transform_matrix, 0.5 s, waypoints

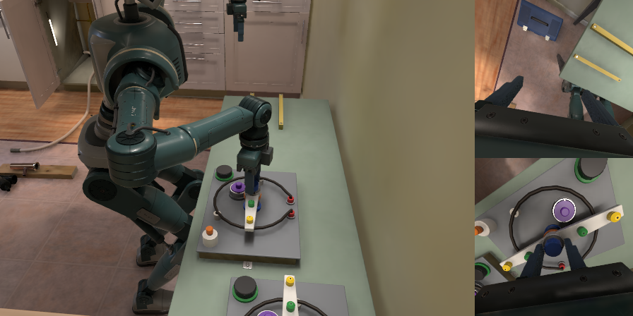R 304 -374 120, 0 0 -100, 48 88 0, 39. L 387 402 250, 0 0 -100, 0 -100 0, 110. Base. Camera 155 -1099 741, 12 80 -59, 99 -15 0
right matrix: -0.876 0.482 0.002 0.304 0.482 0.876 -0.001 -0.374 -0.002 0.000 -1.000 0.120; gripper: 0.039
left matrix: 1.000 0.001 0.000 0.387 0.001 -1.000 0.000 0.402 0.000 0.000 -1.000 0.250; gripper: 0.110
base: 0.000 0.000 0.000

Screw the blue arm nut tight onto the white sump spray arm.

right matrix: -0.804 -0.594 0.002 0.304 -0.594 0.804 0.000 -0.374 -0.002 -0.001 -1.000 0.120
